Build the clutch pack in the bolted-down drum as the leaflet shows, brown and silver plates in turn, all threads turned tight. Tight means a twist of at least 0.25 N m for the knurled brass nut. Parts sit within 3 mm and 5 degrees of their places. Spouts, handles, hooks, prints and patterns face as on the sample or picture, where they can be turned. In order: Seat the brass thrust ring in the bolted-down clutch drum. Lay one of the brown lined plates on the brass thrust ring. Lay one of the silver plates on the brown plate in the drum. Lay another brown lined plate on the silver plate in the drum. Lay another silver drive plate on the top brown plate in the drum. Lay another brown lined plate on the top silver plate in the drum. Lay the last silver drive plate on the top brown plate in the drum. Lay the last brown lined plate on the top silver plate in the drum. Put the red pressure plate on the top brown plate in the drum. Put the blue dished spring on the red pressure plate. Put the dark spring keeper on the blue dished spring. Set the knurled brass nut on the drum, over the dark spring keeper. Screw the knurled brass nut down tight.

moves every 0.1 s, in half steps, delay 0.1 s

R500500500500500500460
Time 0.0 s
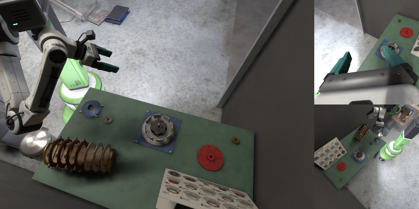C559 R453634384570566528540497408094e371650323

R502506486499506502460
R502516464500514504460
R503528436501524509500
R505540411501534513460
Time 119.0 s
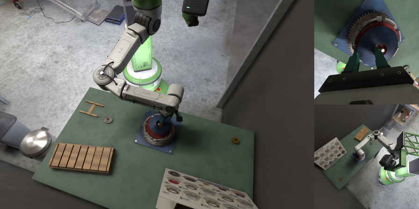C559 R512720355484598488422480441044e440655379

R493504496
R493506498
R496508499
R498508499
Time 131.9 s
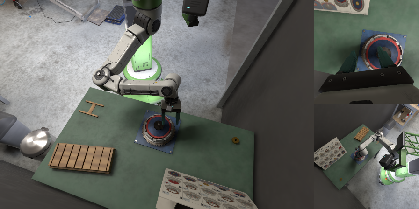C559 R521706344502587451400500497062e438665384

R620520486498478499500
R620522486496478499500
R620522486496478499500
R619522489498478499500
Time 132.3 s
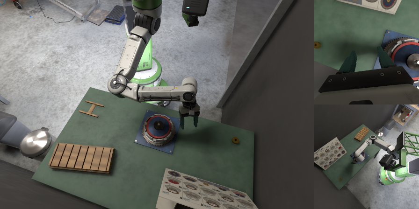C559 R546711340510586451402500481062e458666374

R618520487498478499500
R620520486498478499500
R620520486497478497500
R618522487497478497500
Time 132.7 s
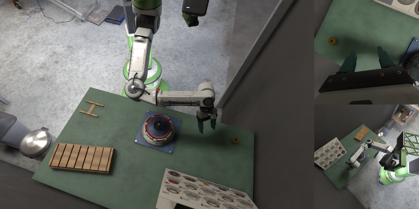C559 R572715338518586451406500466062e478667370

R618522487496478499500
R618522487496478499500
R616524487498478499500
R608528485498480499500
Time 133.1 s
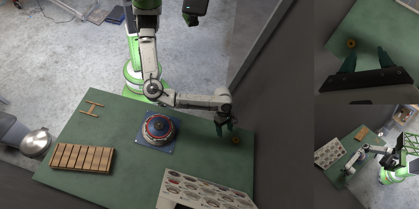C559 R597720335526585453413500451062e499666369

R573534486498486499500
R534536489
R510526491500498498500
R503512495
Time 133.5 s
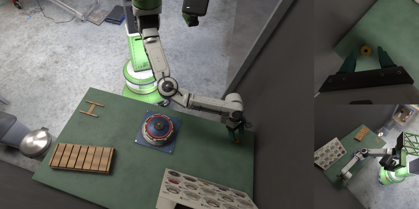C559 R613727333530584455418499443062e514667373

hold
hold
hold
R507522494
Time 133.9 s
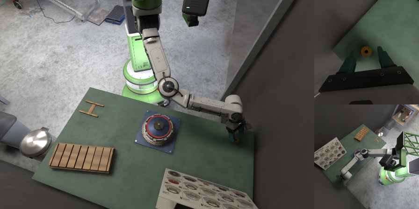C559 R613729332531584455418500442062e514668373

R516544490
R516552492
R507540494
R501522496
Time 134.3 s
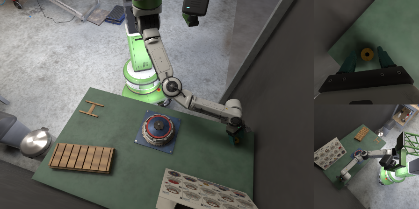C559 R616737330531584456418500443062e518670376

hold
hold
R500498502
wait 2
R500500500500500498460
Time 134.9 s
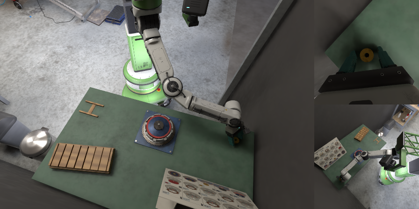C559 R616739330531584455418500442062e519671377

R500500500500500498460
R500500500500500500460
R500498500500500500460
R500498500500500500460
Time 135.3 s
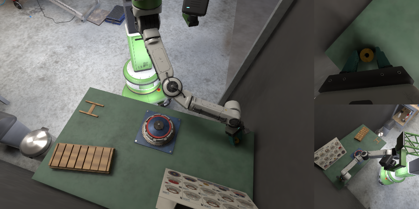C559 R616739330532584455418500442046e519671377

R500498500500500500460
hold
hold
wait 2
R490472502
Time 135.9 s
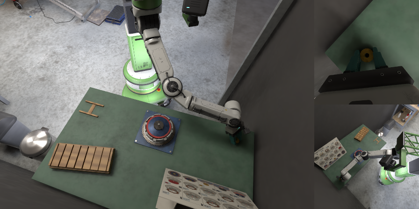C559 R616739330532584455418500442037e519671377

R474446504500502500500
R436442508500508500500
R399460515500514500500
R376470517500516500500
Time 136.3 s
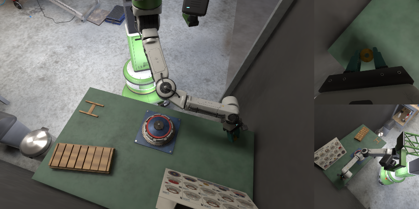C559 R607730331530583454416500446037e511669373

R372474518500516502500
R371476518500516502500
R371476518500516502500
R370476518502516500500
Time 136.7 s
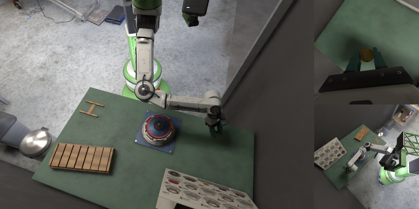C559 R580725335525583450411500455037e486670371

R373476519502516500500
R373476520500516502500
R372476518500516502500
R370476518500516502500
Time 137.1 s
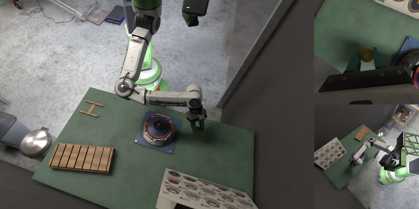C559 R554720339519583448406500466037e463671375

R370476518500516500500
R373476520500516500500
R372474518500516500500
R371476518502516501500
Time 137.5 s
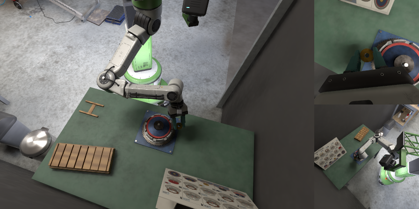C559 R527714343514583446403501476037e440669385

R376478517502516501500
R404494514500512500500
R438508509500508500500
R472514505
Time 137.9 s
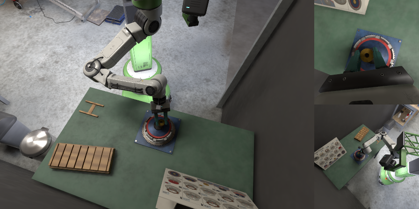C559 R505712346508583446401501486037e421666400

R490508502
R498504500
hold
hold
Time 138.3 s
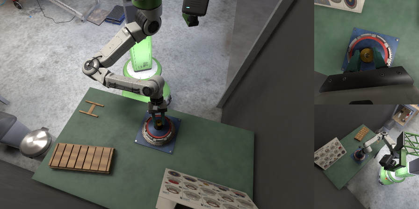C559 R503714346508584446401501487037e419666403

hold
R500500500
R502504500
R502508500
R500508500
R500508500
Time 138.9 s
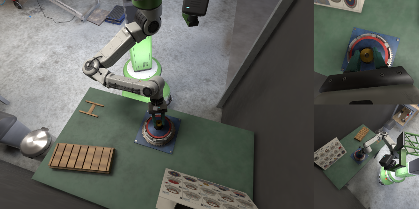C559 R503715346508584446401500487037e419667403

R500510500
R500508500
R500498500
hold
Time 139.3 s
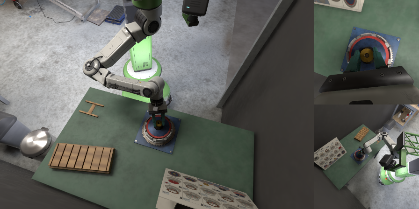C559 R503716346508584446401501487037e419667404

hold
hold
hold
hold
R500500500500500500510
R500500500500500500508
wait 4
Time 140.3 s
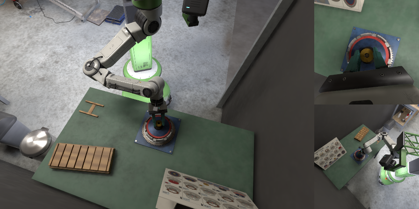C559 R503716346508584446401501487042e419667404

R500500502506500500500
R499502502517500504500
R499504502530500505500
R499504504541500506500
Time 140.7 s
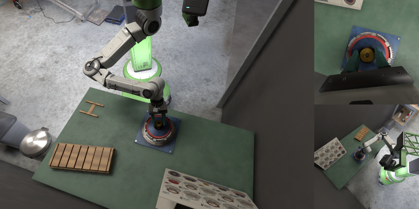C559 R503716346507587451401500487045e420666402

R500504506547502507500
R500504506549500506500
R500504506545500505500
R501502504536500505500
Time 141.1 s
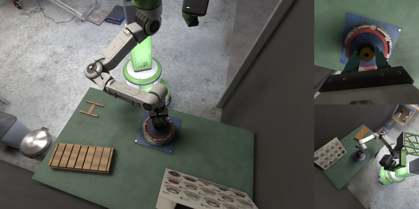C559 R503717347502598481401500487045e426662393

R501500504526500504500
hold
hold
R500500500500500500460
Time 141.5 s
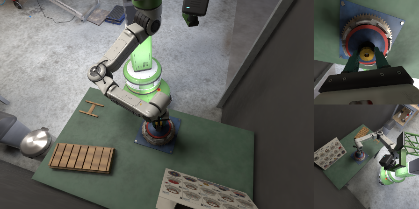C559 R503717348500600500401500487045e431661388

R500500500500500500460
R500500500500500500460
hold
hold
R500500500500500500462
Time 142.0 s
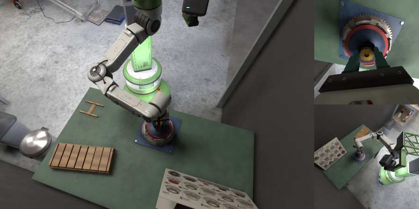C559 R503718348500600500401500487039e431661388

R500500500500506500500
R500500500500542500500
R500500500500584500500
R500500500500608500500e507536511
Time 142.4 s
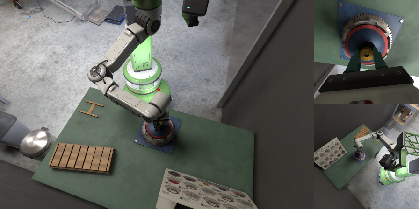C559 R503718348500600500400500499037e431662388

R500500500500614500500
R500500500500614500500e503514503
R500500500500614500500
R500500500500614500500e500500500
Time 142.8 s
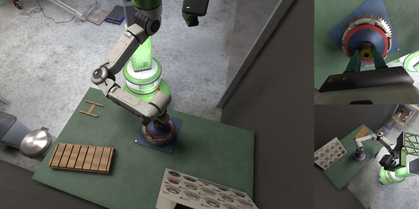C559 R503718348500600500430500571037e432667390

R500500500500610500500e498492499
R500500500500574500500
hold
hold
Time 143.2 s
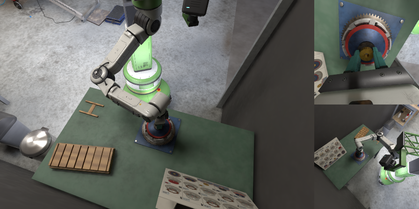C559 R503718348500600500494500600037e432667390

hold
R500500500500500500510
R500500500500500500508
hold
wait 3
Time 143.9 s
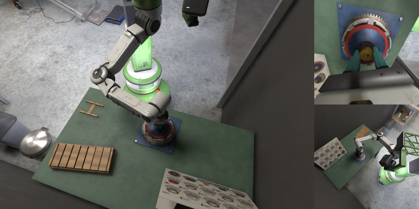C559 R503718348500600500496500600043e432667390

R500494502
R500484502
R500476502497500495500
R500474502490500484500
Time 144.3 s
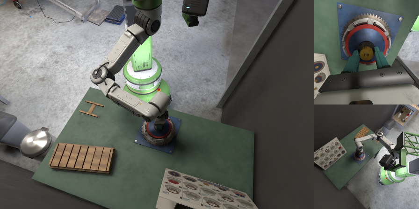C559 R503717348500600500496500600045e432667390

R501480506483498475500
R507492513483498471500
R508504515485498475500
R507514511
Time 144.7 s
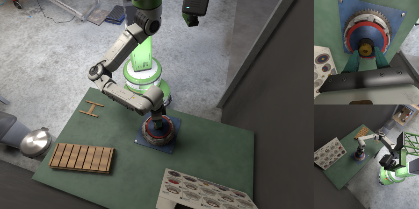C559 R503713349512599492496509600045e426671398

R499516511
R486512518500500500500
R484510529
R499510537
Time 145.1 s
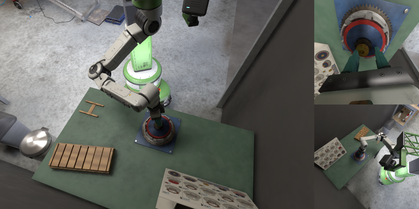C559 R503714352521597486496515599046e423674404

R518510532
R534510520
R540510502
R535510483
